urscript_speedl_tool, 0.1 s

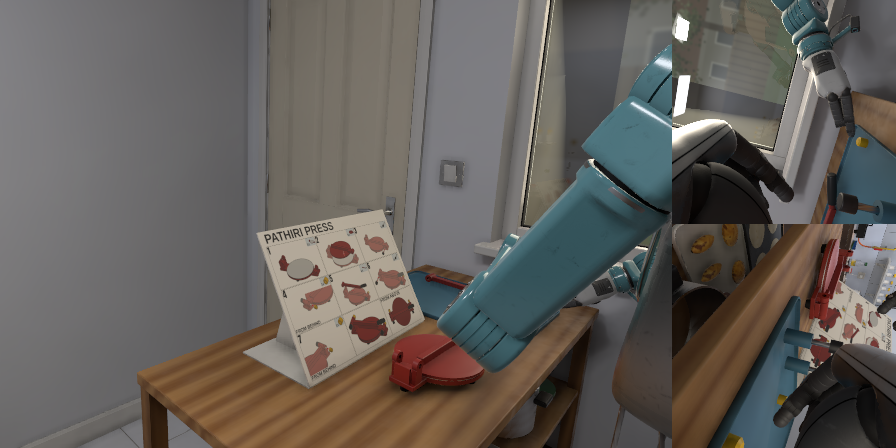R 580 413 1075, -41 58 70, -86 0 -50, 16, tips 15 25 125, 15 68 126, 6 44 74. L 398 314 929, -8 74 67, -73 41 -54, 18, tips 15 -24 124, 15 -69 125, 6 -44 74. Base. Camera 466, 1 21 98, 100 -4 0

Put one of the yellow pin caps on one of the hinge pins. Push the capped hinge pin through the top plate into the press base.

speedl(in_tool([0.000, 0.000, 0.000, 0.00, 0.00, 0.00]), a=5) # right
rq_move(212) # right
set_thumb([0.000, 0.000, 0.000]) # right
set_index([0.000, 0.000, 0.000]) # right
set_middle([0.000, 0.000, 0.000]) # right
speedl(in_tool([0.025, -0.049, 0.053, -0.14, -0.37, 0.60]), a=5) # left
rq_move(207) # left
set_thumb([0.000, 0.000, 0.000]) # left
set_index([0.000, 0.000, 0.000]) # left
set_middle([0.000, 0.000, 0.000]) # left
set_base([0.000, 0.000, 0.00])
